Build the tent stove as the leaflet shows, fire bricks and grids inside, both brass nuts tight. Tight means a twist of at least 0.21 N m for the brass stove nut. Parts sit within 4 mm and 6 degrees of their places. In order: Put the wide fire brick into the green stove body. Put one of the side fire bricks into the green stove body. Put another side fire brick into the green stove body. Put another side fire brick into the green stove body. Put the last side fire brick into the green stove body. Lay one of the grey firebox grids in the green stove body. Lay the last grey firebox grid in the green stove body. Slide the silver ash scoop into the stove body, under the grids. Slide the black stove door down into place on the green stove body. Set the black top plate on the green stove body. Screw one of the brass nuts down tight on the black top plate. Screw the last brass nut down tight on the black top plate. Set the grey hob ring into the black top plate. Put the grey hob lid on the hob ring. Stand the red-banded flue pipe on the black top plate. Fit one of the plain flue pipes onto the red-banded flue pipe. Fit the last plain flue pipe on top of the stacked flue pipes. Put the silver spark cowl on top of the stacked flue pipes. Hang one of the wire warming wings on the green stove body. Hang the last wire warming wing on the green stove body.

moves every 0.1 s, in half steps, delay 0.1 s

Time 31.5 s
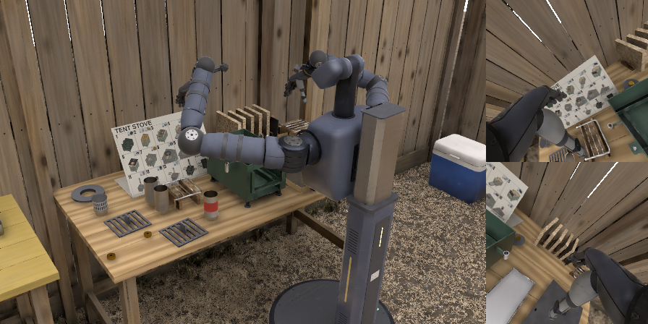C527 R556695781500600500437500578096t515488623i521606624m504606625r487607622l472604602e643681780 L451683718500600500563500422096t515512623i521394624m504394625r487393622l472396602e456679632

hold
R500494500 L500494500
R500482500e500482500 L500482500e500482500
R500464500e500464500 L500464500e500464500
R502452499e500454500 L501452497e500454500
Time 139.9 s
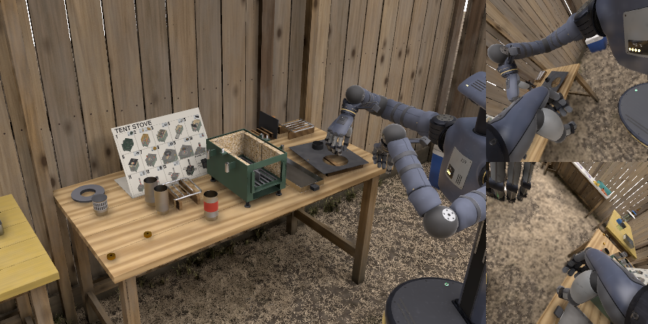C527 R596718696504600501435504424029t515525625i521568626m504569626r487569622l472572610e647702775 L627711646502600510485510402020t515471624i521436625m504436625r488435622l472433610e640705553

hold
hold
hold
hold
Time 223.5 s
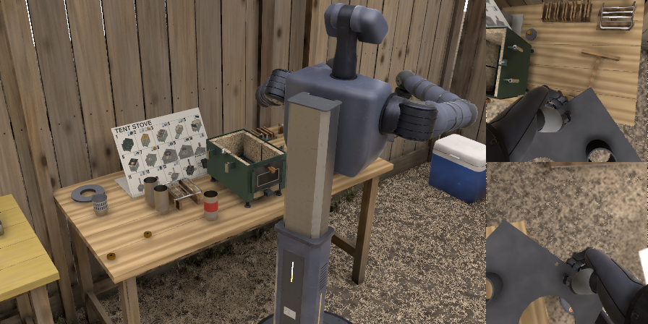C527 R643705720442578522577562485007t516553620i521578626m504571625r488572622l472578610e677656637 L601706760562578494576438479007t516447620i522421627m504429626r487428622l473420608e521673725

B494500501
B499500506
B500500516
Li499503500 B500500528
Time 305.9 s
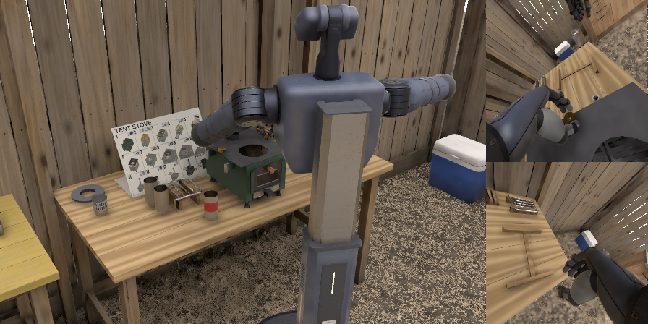C527 R617714751500600501535499594028t515525624i521568625m504569625r487569622l472571609e674648682 L524723744500600501427501432032t520477623i524431624m505427625r490458559l478460553e463687662

Lt498497500i500501500r500500504l500500502
Lt501493500r500500502l500500502
Lr500500502
Lr500500502l500500502
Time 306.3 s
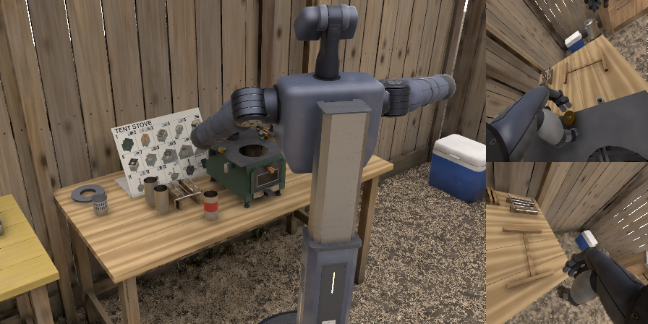C527 R617714751500600501535499594028t515525624i521568625m504569625r487569622l472571609e674648682 L524724744500600501437501422040t514482624i524426625m506427625r490459564l478460557e463688661

hold
Lr500501501l501500501
L497500499
Ll501500501
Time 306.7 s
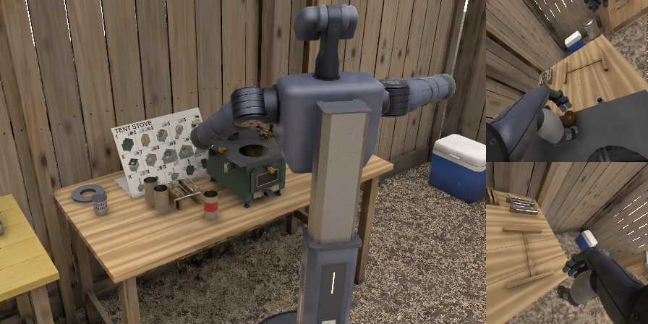C527 R617714751500600501535499594028t515525624i521568625m504569625r487569622l472571609e674648682 L524724744500600501437501423038t515480624i524427625m506427625r490459566l478460559e463688661

hold
L500500500
hold
Lt500492500i500508500m500508500
Lt500488500i500511500m500511500
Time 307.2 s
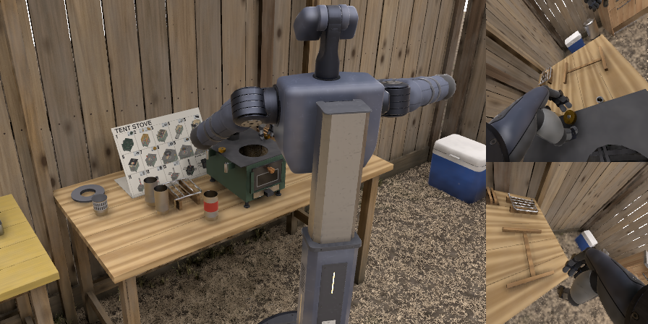C527 R617714751500600501535499594028t515525624i521568625m504569625r487569622l472571609e674648682 L523724744500600501437501423038t515480624i524427625m506427625r490460566l479460559e463688661

Lt500488500i500511500m500512500
Li500507500
L500500500t502488496i499505498m500504497r500500499l500500499
Lt503473489i497511495m499510494r500500497l500500497
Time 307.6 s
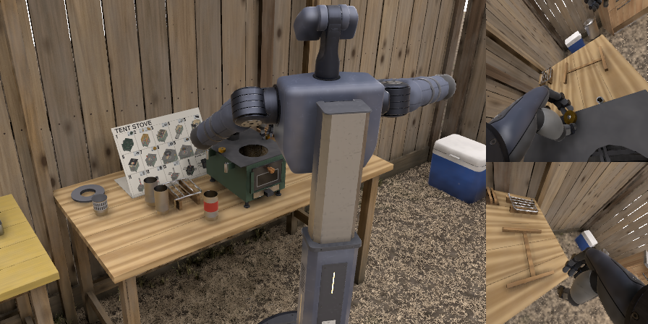C527 R617714751500600501535499594028t515525624i521568625m504569625r487569622l472571609e674648682 L523724744500600501437501423022t514473625i525436626m507436626r490460566l479460559e463688661

Lt505464482i497516493m499515491
Lt505465484m499515493r500500497l501500497
L501498502500506500500t505465485i497519494m499517493r500500497
L501498502500518500500t505465485l500500498
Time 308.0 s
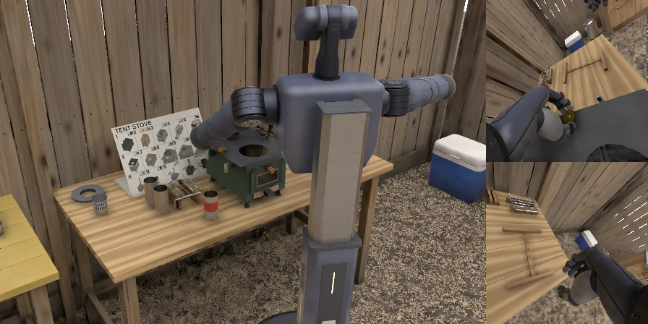C527 R617714751500600501535499594028t515525624i521568625m504569625r487569622l472571609e674648682 L523724744500600501436500423019t515470624i524436625m506436624r490460562l479460556e463688661

L500498500500528500500r500500497l500500498
L500498500500532500500
L500500500500532500500t503465484i497519493r500499497l500499498
L502500499500532500500
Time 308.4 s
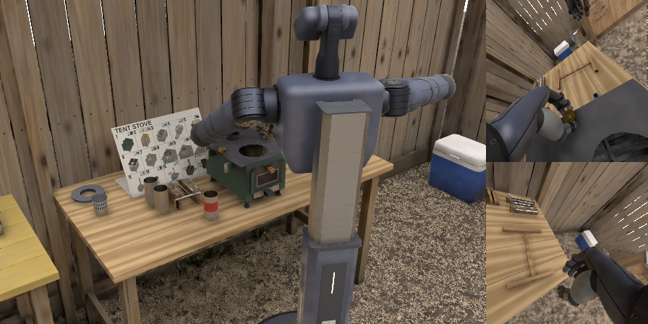C527 R617714751500600501535499594028t515525624i521568625m504569625r487569622l472571609e674648682 L523724744500600501422500437019t518470624i524435626m505438624r490460559l479460554e463686662

L502498499500524500500t499465484m501514493r500499498l500499498
L502498499500512500500
Lt496465484i498520492m501513494r499499499l500499499
hold
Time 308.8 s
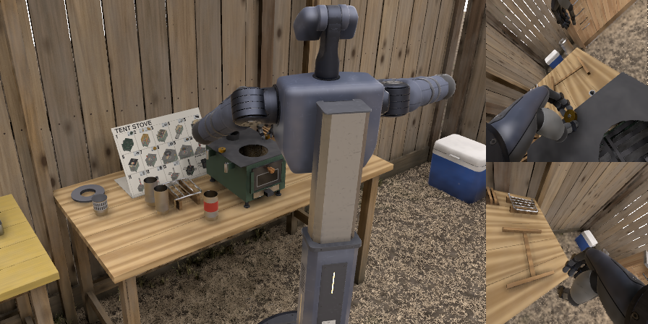C527 R617714751500600501535499594028t515525624i521568625m504569625r487569622l472571609e674648682 L523724744500600501414500449018t521470624i523435625m505439624r490459557l478459551e465685665

hold
L503500496500514500500t494465484r500499499
L503498496500530500500
L503498496500536500500
L503500496500536500500t492465484r500499499
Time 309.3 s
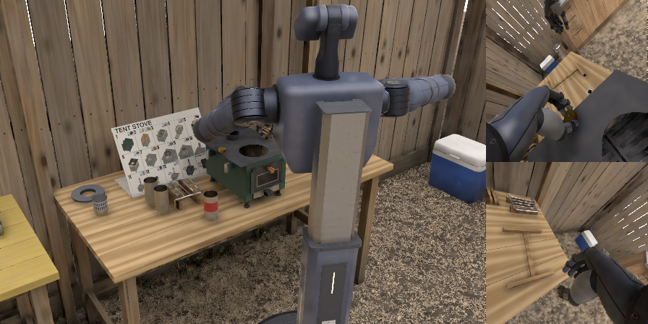C527 R617714752500600501535499594028t515525624i521568625m504569625r487569622l472571609e674648682 L523724745500600501408500460018t522470624i523434625m505439624r490458556l478458551e466684666

L502498495498538501500
L502498495498536501500t488465484
L502498495500524500500
Lt495466484i498523492m500510495
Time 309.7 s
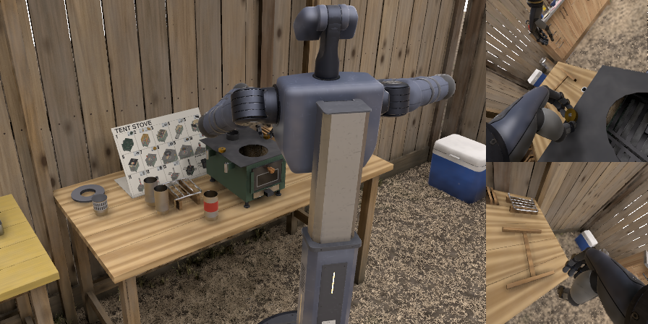C527 R617714752500600501535499594028t515525624i521568625m504569625r487569622l472571609e674648682 L523724745500600501401500483014t509466623i523433625m506441624r490457556l478458551e470681670

Lt510477491i497526491m500511495
Lt514485494i497518494m499513494
R494496496 L486502493499498503500t512488495i496514495
L483506497498486501500t510498500i497506497m499508496r500501502l500501501
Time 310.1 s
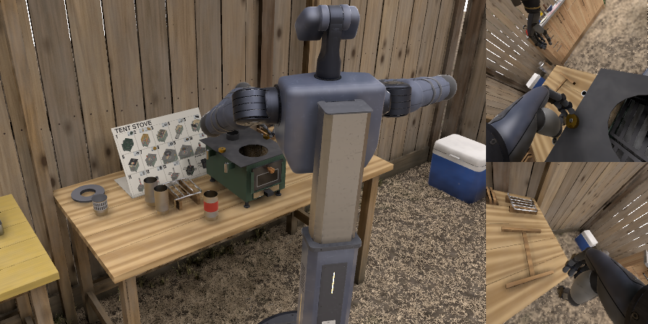C527 R618714751499600501535499594028t515525624i521568625m504569625r487569622l472571609e674648681 L525723745501600501401501486000t504447615i525444624m506442624r490457556l478458551e471680671

L485506496498472501500t507517506i499494500m500495500r500502507l501503503
L484506494499466503500t505531508i501485501m500487501r500502506l501502507
L484504494499468503500t506535509i501483501m500487501
L486508493498480501500t507540510i500488501r500500502l500500504
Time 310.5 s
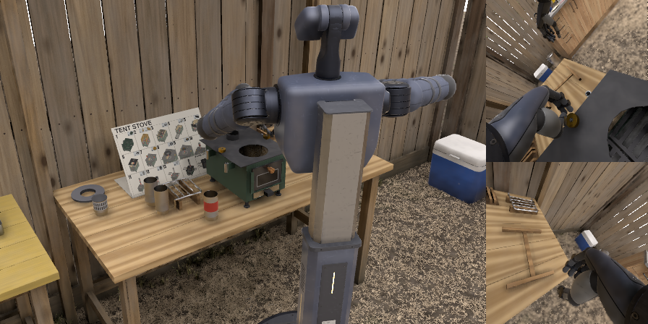C527 R618714752499600501535499594028t515525624i521568625m504569625r487569622l472571609e674648682 L525723745501600502405501468002t508451616i524434625m506433625r490459562l479461556e468682669

R499500498 L488514494498488501500t509538507i499496501r500500502
L492518497496472502500t512536504r500500502l500500502
L489520496496454502500t513538504r500500502e475512476
L487522491496464502500t513535502r500500502
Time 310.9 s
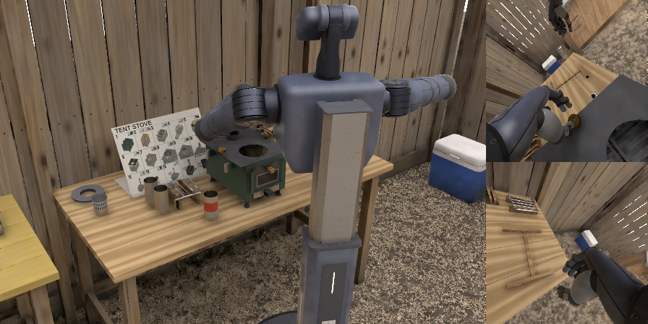C527 R618715752499600501535499594028t515525624i521568625m504569625r487569622l472571609e674648681 L525721746500600502412501452033t514475622i524426626m506427625r490459564l478461559e466683666

Lt502504501
Lt494485500
L503498501t493481500
Lt495488500
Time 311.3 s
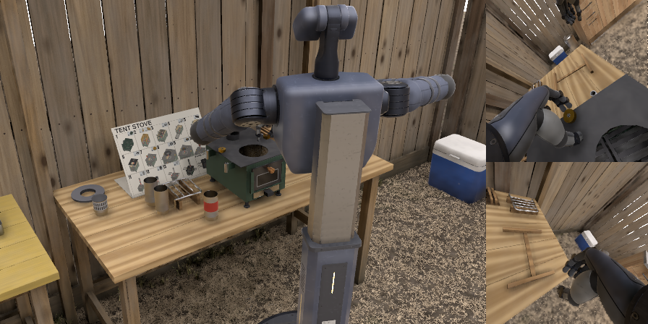C527 R617714751500600501535499594028t515525624i521568625m504569625r487569622l472571609e674648682 L523724744500600501418500442047t518489625i524426626m506427625r490459566l478461560e463684664

Lt498498500i500503500m500501500
R497498499 Lt499495500i500511499m500509500
Lt500488500i500514500m500512500
Li500512500m500512500
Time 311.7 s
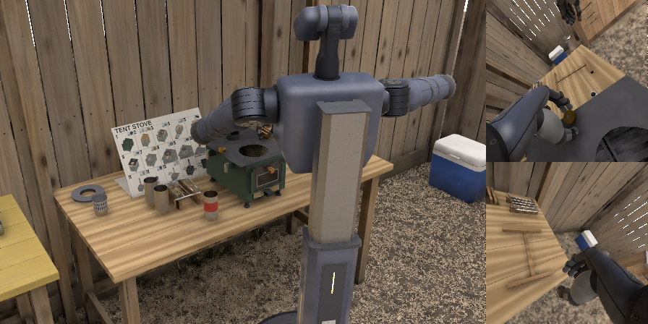C527 R617714751500600501535499594028t515525624i521568625m504569625r487569622l472571609e674648681 L523724744500600501418500442032t515480625i524433626m506432625r490459566l478461560e463684664

Lt500488500i499500500m500501500
Lt500493498i498507498m500504498l500500499
Lt502478492i497514495m499510495r500500498l501500498
Lt504467486i497522492m499518492r500500497l501500497
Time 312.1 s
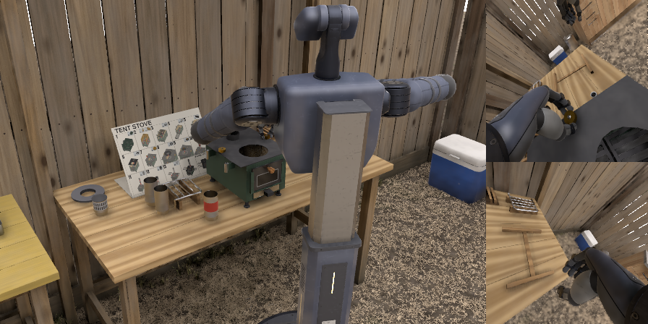C527 R618714751500600501535499594028t515525624i521568625m504569625r487569622l472571609e674648681 L523724744500600501418500442022t515473625i524436626m506436626r490459566l478461559e463684664

Lt504465484i497523491m499519491
L497500499500508500500t504464484i496524491m500519491r500500497l501500497
L497500499500520500500r500500497
L497500499500530500500l500500498
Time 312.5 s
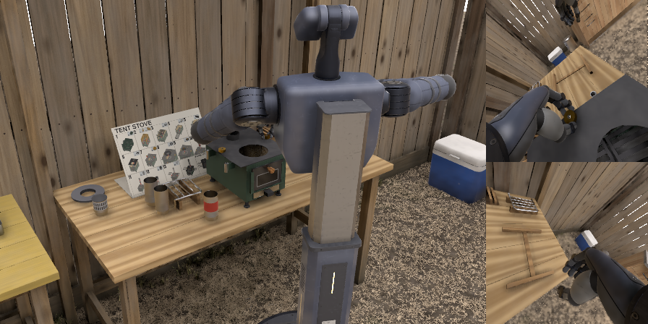C527 R618714751500600501535499594028t515525624i521568625m504569625r487569622l472571609e674648681 L523724744500600501416500446019t517471624i526437626m507438625r490460562l479461556e463684664

L498500496500532500500t501464484r500500497l500500498
L499500494500532500500
L499500494498534501500t497465485m498516493r500499497l500499498
L498500492498526501500
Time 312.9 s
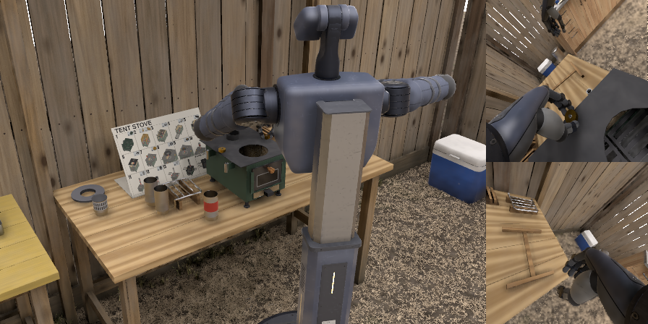C527 R618714752500600501535499594028t515525624i521568625m504569625r487569622l472571609e674648681 L523724745500600501406501465019t522472624i526436627m508439625r490460559l479460554e466682667

Lt495466485m498514493l500499498
Lt497468486i494524490m499513494r499499499
L498500492t498469487i495524491m499512494l500499499
Lr500499499l500499499
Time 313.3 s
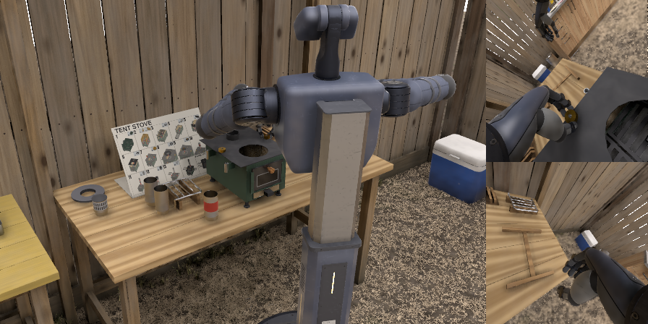C527 R618714752500600501535499594028t515525624i521568625m504569625r487569622l472571609e674648681 L523724745500600501404501472019t517471624i523435627m506440625r490458557l478459552e467681669

Lt498469487r500499499
Li493522491
Lt499471488
hold
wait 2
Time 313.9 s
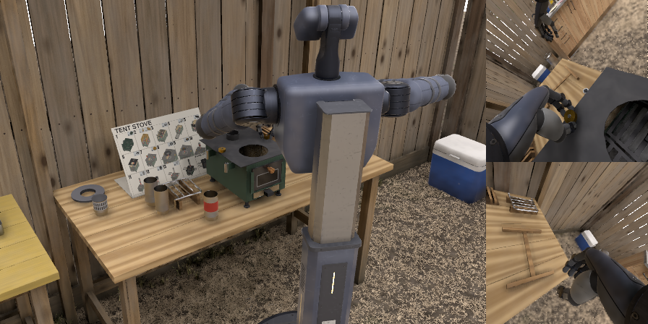C527 R618714751500600501535499594028t515525624i521568625m504569625r487569622l472571609e674648681 L523724744500600501404501473018t516471624i525436627m504439625r490457556l478458551e467681669

Lt500470488i494523491m501514494r500499500
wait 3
L496500497501514502500
L496500497501524502500
L497500499500528500500
L497500499498526501500
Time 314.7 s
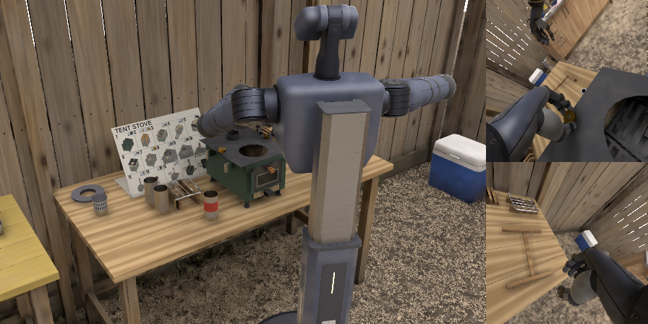C527 R618714751500600501535499594028t515525624i521568625m504569625r487569622l472571609e674648681 L523724744500600501402500481019t515471624i523436627m505438626r490457556l478458551e469680670

L497500499498516501500
L496500497t497469487m500515492
hold
L496500497501502502500
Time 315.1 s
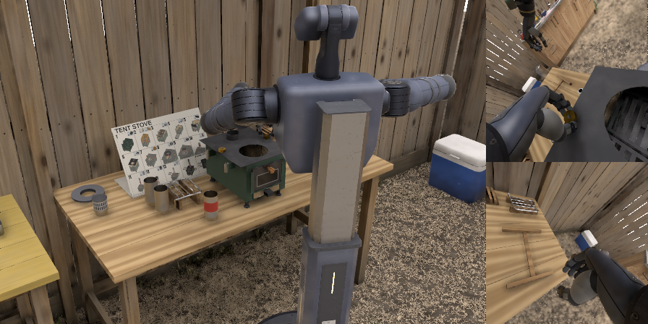C527 R618714751500600501535499594028t515525624i521568625m504569625r487569622l472571609e674648681 L523724744500600500400500492019t518471624i523436627m505439625r490457556l478458551e471679672

Lt496468486i497525490m501515493
L496500497500504500500t496467485m501516492
L496500497500514500500
L495500498500526500500
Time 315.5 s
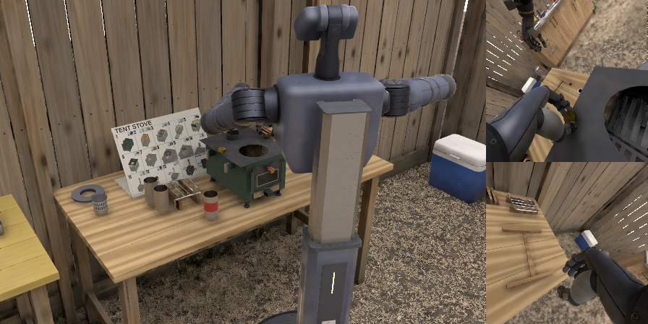C527 R618714751500600501535499594028t515525624i521568625m504569625r487569622l472571609e674648681 L523724744500600501400500495019t517471624i522436627m505438625r490457556l478458551e471679672

L496500497500534500500t495466485i498526489
L496500497499536503500
L496500497499534503500t492465484
L495500498500532500500i501527489
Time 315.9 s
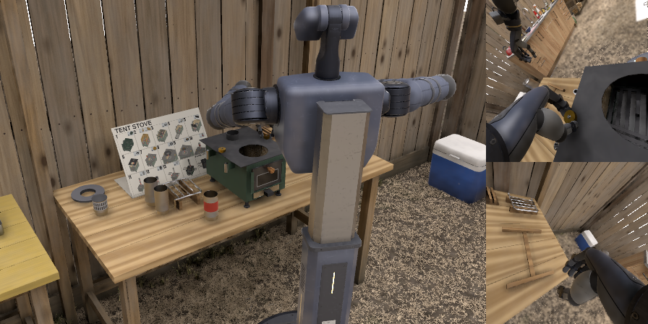C527 R618714751500600501535499594028t515525624i521568625m504569625r487569622l472571609e674648681 L524724744500600501401500517019t520471624i518435626m505439625r490457556l478458551e476676677

L494500496500522500500t489465484
hold
Lt487465484i503528489
hold
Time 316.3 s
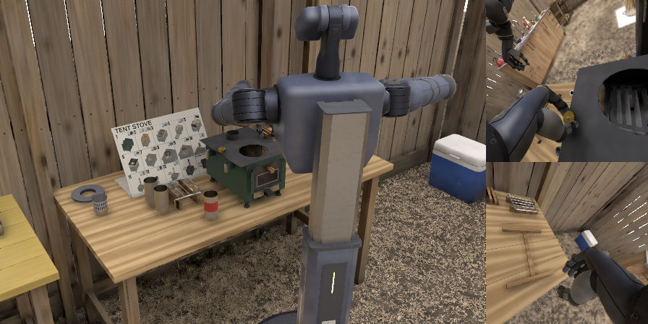C527 R618714751499600501535499594028t515525624i521568625m504569625r487569622l472571609e674648681 L524724744500600501404500528019t520471624i516436626m505438625r490457556l478458551e480673679

Li501527489
Lt489466484i495516493m500519491
Lt491468485i496513494
Lt506467485i499517493
